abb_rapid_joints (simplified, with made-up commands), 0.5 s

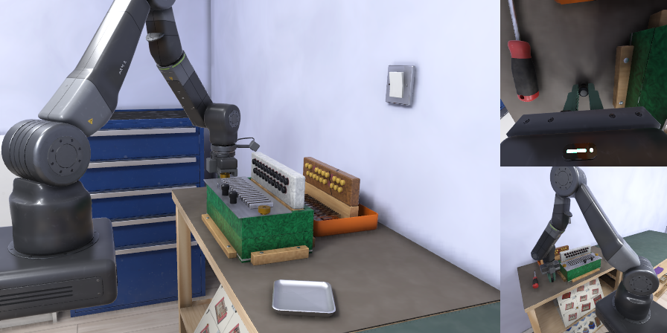R joints -38 46 93 0 40 38, 472 242 19, 0 0 -100, 1 -100 0, 17. Torso joints 487. Base. Camera 161 -893 387, 32 92 -23, 95 -32 1
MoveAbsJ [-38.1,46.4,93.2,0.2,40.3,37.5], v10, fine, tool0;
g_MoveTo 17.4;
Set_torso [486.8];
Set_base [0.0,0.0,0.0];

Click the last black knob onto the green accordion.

MoveAbsJ [-37.1,38.5,94.0,0.1,47.4,36.5], v150, fine, tool0;
g_MoveTo 0.4;
